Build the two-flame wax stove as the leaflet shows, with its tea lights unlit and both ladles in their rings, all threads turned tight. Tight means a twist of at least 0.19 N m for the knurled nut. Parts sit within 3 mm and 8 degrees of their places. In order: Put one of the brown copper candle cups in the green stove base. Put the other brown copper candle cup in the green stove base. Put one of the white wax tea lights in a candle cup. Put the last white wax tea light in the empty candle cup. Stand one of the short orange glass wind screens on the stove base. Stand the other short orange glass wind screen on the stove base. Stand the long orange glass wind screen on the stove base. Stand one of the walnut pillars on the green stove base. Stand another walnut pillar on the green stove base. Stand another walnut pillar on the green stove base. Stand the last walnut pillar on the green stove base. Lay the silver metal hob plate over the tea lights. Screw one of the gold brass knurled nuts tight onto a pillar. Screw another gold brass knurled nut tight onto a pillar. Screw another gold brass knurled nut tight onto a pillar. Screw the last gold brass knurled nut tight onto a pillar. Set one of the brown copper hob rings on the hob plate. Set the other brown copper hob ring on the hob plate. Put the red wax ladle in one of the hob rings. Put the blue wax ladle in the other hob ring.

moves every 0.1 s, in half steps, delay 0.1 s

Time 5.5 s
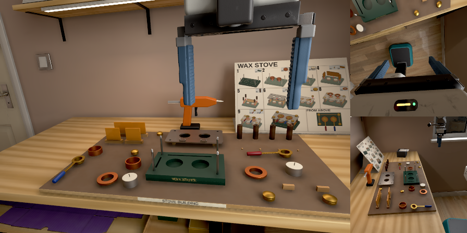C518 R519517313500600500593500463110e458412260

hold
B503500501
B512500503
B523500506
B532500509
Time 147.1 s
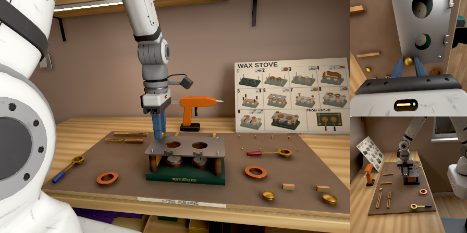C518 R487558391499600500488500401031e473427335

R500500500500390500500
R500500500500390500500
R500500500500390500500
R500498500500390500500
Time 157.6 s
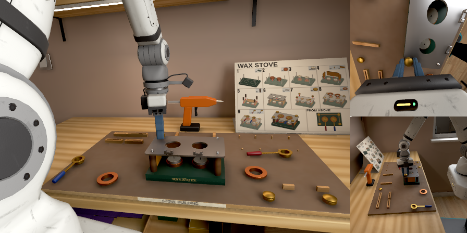C518 R487559392499600500493500400024e473427335

R500500498500618500500
R500500498498618500500
R500500500498618500500
R500500500500618500500
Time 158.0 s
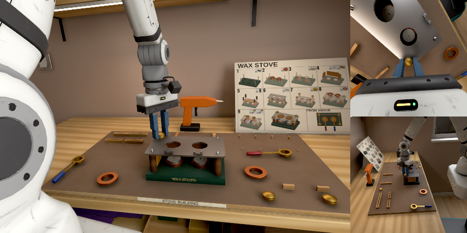C518 R487559391499600500418499443024e473427335

R500500500500610500510
R500500500500568500507
R500500500500524500500
hold
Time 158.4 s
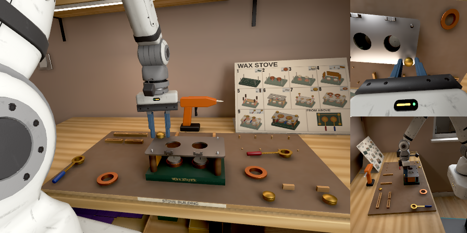C518 R487559391499600500400499503031e473427335

hold
hold
R500500500500452500500
R500500500500404500500
R500498500500388500500
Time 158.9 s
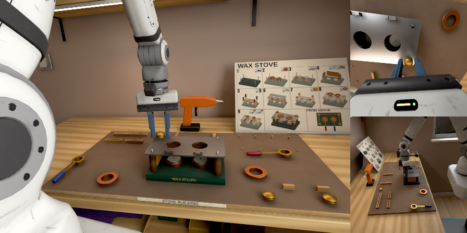C518 R487559391499600500401499489031e473427335

R500498500500388500500
R500500500500386500500
R500500498500386500500
R500500500500386500500
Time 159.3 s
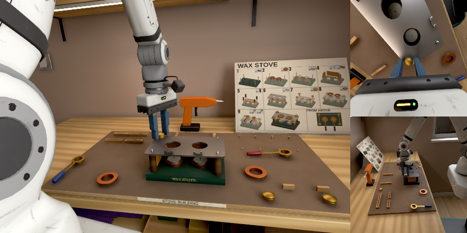C518 R487559391500600500452499412031e473427335

R500500500500386500500
R500500500500386500500
R500500500500386500500
R500498500500386500500
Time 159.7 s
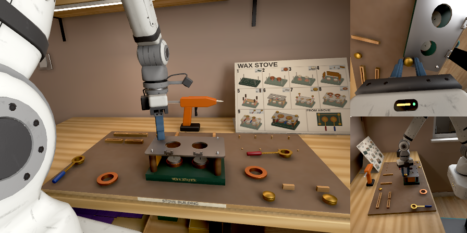C518 R487559391500600500525500403031e473427335

R500498498500388500500
R500500498500388500500
R500500500498386500500
R500500500498386500500
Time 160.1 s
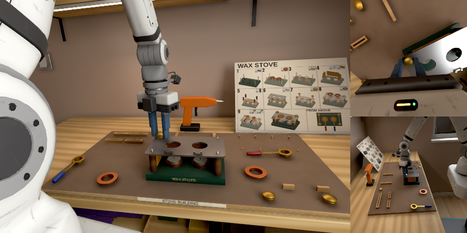C518 R487559391500600500594500465031e473427335

R500500500500386500500
R500500500500386500500
R500498500500386500500
R500500500500386500500
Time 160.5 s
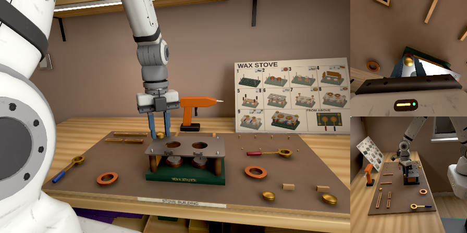C518 R487559391500600500588500548031e473427335

R500500500500396500469
R500500500500434500500
hold
hold
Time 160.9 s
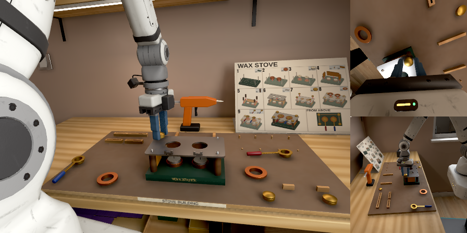C518 R487559391500600500545500589031e473427335

hold
hold
R500500498500508500500
R500500498500544500500
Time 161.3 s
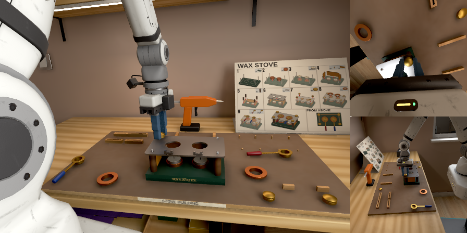C518 R487559392500600500545500589024e473427335

R500500498500584500500
R500500498500602500500
R500500498500606500500
R500500498500606500500
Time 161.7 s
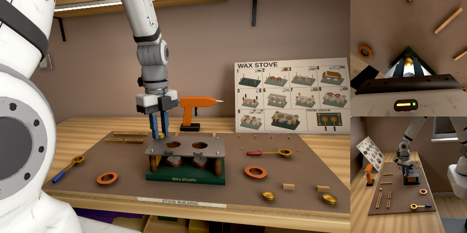C518 R487559392500600500583500556024e473427335

R500500498500606500500
R500500498500608500500
R500500498500608500500
R500500498500606500500
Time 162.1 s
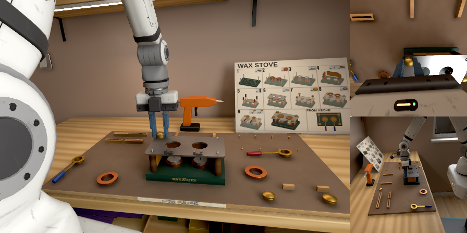C518 R487559392500600500595500469024e473427335

R500500498500606500500
R500500498500606500500
R500500498500606500500
R500500498500606500500
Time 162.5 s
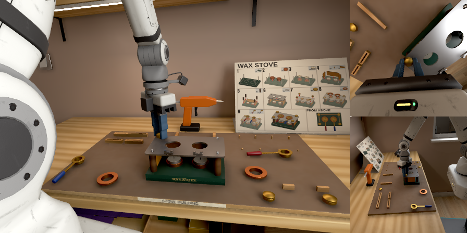C518 R487559392500600500552500415024e473427335

R500500498500608500500
R500500498500608500500
R500500498500604500500
R500500498500592500500
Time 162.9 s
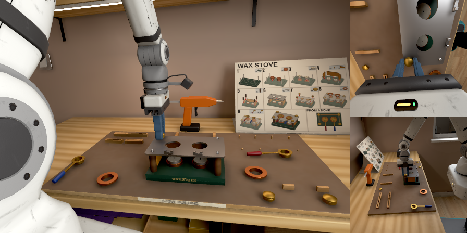C518 R487559392499600500475500403024e473427335

R500498498500578500500
R500498498500564500500
R500500500500552500500
R500500500500532500500
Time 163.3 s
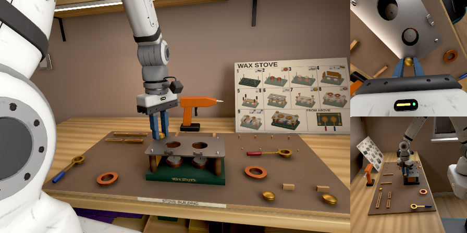C518 R487559391500600500422500437025e473427335

hold
hold
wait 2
R500500500500500500510
hold
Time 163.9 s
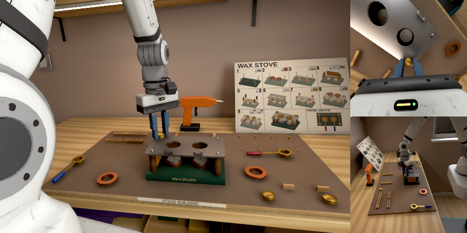C518 R487559391500600500417500444024e473427335

hold
hold
R500488500
R500468500500498500500
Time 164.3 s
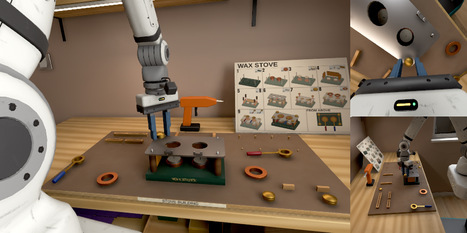C518 R487559391500600500417499445034e473427335

R497456514500480500506
R495458538500448500500
R492472561498426500500
R492488567498418500500
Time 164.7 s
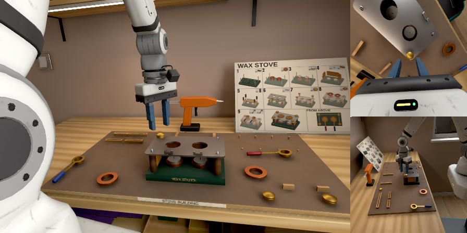C518 R486550397500600500434500425040e471426334

R492498567500416500500
R492500565502414500500
R492500565500414500500
R492500567500414500500
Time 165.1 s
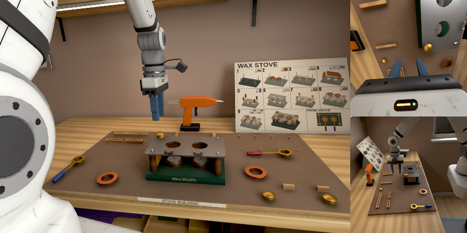C518 R484550410500600500484500401040e471430341

R492504567500416500500
R492508567500416500500
R492516567502414502500
R492524567502414502500
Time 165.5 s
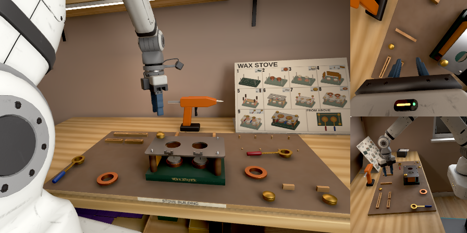C518 R483550425500600499547499411040e471438350

R492542561500420500500
R494566557500426500500
R495574542502446500500
R497562522502472500500
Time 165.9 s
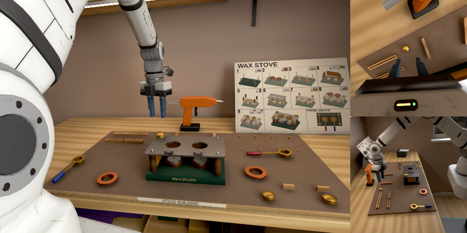C518 R481560438499600499589500454040e471450362

R498538506502490500500
R500516500
hold
R500500498500500500500
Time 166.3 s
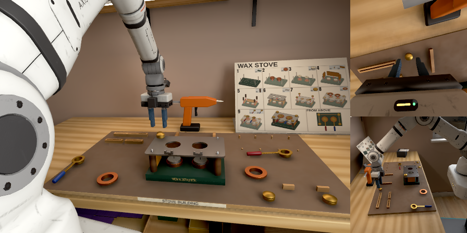C518 R481569441499600500594501466040e471457366

hold
hold
hold
R500516500
R500534500
